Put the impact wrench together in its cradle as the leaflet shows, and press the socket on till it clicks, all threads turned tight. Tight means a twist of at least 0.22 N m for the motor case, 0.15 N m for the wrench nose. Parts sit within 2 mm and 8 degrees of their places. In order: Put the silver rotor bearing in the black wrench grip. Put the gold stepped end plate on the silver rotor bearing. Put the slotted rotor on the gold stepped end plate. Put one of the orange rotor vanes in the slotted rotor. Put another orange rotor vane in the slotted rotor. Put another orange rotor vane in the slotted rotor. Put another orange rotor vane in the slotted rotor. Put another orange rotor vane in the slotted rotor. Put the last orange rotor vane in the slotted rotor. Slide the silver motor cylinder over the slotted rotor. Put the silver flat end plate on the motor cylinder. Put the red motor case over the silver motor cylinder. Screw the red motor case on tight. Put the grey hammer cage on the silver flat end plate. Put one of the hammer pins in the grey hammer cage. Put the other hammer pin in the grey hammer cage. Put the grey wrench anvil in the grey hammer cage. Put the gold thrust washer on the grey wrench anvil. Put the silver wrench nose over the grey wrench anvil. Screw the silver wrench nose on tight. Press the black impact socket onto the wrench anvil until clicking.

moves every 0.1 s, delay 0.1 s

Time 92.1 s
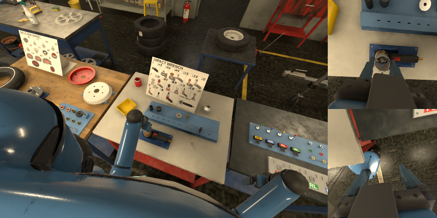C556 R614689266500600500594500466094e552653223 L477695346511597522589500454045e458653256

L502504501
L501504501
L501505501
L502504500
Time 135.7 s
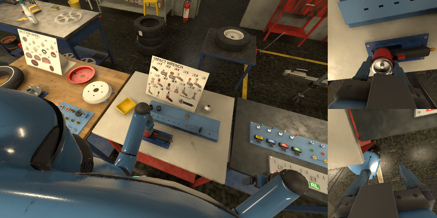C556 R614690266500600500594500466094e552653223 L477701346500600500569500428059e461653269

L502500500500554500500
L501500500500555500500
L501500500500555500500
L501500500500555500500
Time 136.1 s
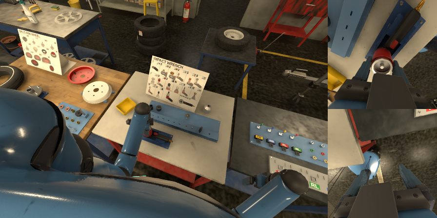C556 R614690266500600500594500466094e552653223 L478701346500600500493500400059e461653269

L501500500500555500500
L501500500500555500500
L501500500500554500500
L501500500500554500500
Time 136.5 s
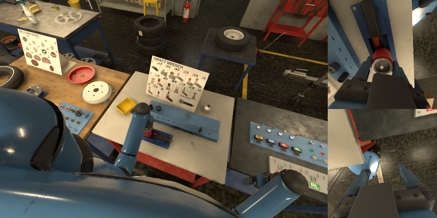C556 R614690266500600500594500466094e552653223 L477701346500600500421500439059e460653269

L502500501500551500510
L502500501500532500506
hold
hold
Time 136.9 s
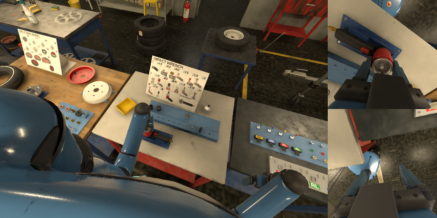C556 R614690266500600500594500466094e552653223 L478701346500600500400500503062e461653269

L501501500
hold
hold
hold
L502501501500477500500
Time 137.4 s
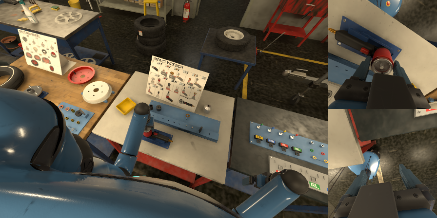C556 R614690266500600500594500466094e552653223 L477701346500600500400500504065e460653269

L502501501500454500500
L501500501500446500500
L501500500499445500500
L501501500499445500500
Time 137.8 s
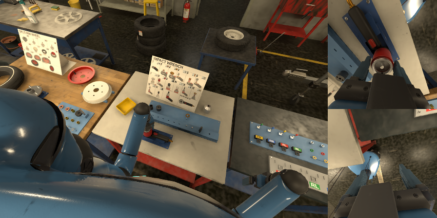C556 R614690266500600500594500466094e552653223 L477701346500600500419501441065e460653269

L501501501500446500500
L502501501500446501500
L502501500500445500500
L501501501500445500500
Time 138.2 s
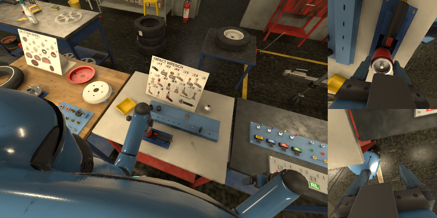C556 R614690266500600500594500466094e552653223 L478701346500600500489500401065e461653269

L501501501500446500500
L502501501500446500500
L502501500500445500500
L501500500500445500500
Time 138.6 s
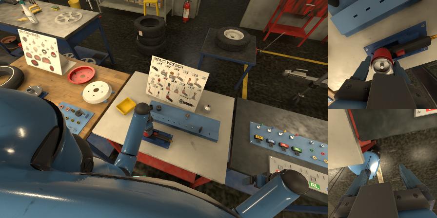C556 R614690266500600500594500466094e552653223 L478701346500600501567500425065e460653269

L501500500500446500500
L501501501500445500500
L501501501500445500500
L502501501500446500500
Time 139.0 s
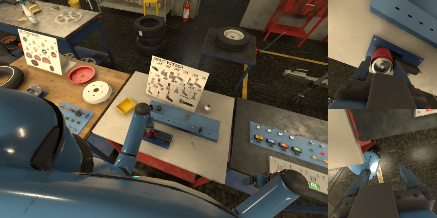C556 R614690266500600500594500466094e552653223 L477701346500600501600500500065e460653269

L502501501500446499500
L501501500500445499500
L501501500500445500500
L502501501500446500500
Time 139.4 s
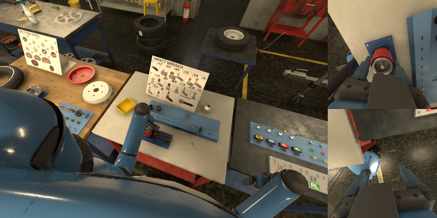C556 R614690266500600500594500466094e552653223 L477701346500600500567500574065e460653269

L502500501500446500500
L501500501500445500500
L501501501500445500500
L501501500500446500500
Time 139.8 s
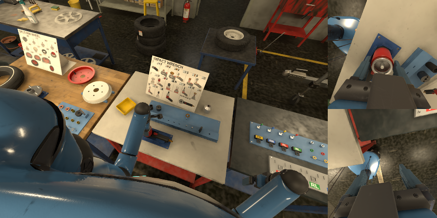C556 R614690266500600500594500466094e552653223 L477700346500600500489500599065e460653269

L502501500500446500500
L502501500500445500500
L501501501500449500460
L501501501500469500460
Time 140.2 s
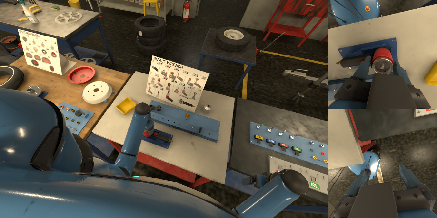C556 R614690266500600500594500466094e552653223 L478701346500600500419500559065e461653269

L501501501500489500460
hold
hold
L502501500500501500490
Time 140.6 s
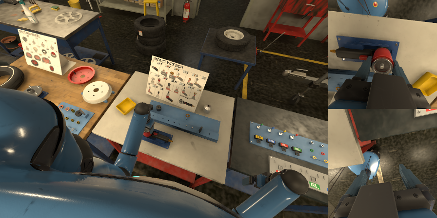C556 R614690266500600500594500466094e552653223 L477701346500600500410500543059e460653269

L502501500500501500490
L502501500500500500490
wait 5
L502501500500523500500
L502501500500547500500
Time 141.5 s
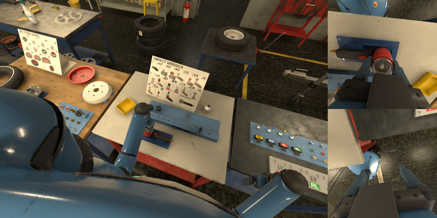C556 R614690266500600500594500466094e552653223 L478701346500600500412500548059e461653269

L502501500500555500500
L502501500500555500500
L502501500500555500500
L502501500500555500500
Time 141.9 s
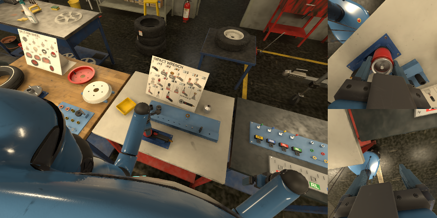C556 R614690266500600500594500466094e552653223 L478701346500600500485500599059e461653269

L502501500500556500500
L502501500500556500500
L502501500500555500500
L502501500500555500500
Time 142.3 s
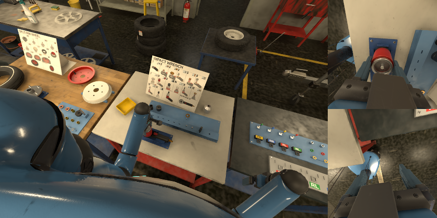C556 R614690266500600500594500466094e552653223 L477701346500600500555500583059e461653269

L502501500500555500500
L502501500500555500500
L502500500500556500500
L502500500500556500500
